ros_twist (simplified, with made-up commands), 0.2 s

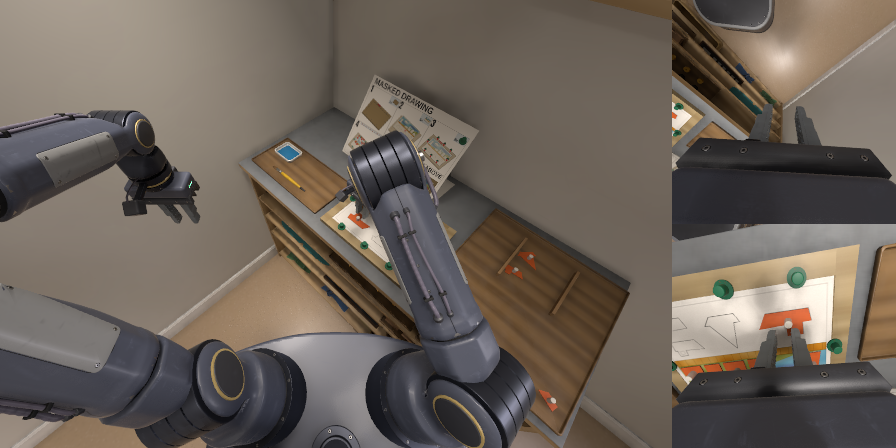R 564 -83 65, 1 0 -100, 75 66 0, 19. L 397 338 272, 0 0 -100, -1 100 0, 30. Base. Head 0 56. Camera 44 2 768, 56 0 -83, 0 -100 0

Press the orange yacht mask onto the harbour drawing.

right_twist: {linear: {x: -0.044, y: -0.181, z: 0.044}, angular: {x: 0.00, y: 0.04, z: -0.16}}
right_gripper: {position: 0.029}
left_twist: {linear: {x: 0.000, y: 0.000, z: 0.000}, angular: {x: 0.00, y: 0.00, z: 0.00}}
left_gripper: {position: 0.030}
cmd_vel: {linear: {x: 0.000, y: 0.000}, angular: {z: 0.00}}
head: {pan: 0.00, tilt: 0.00}
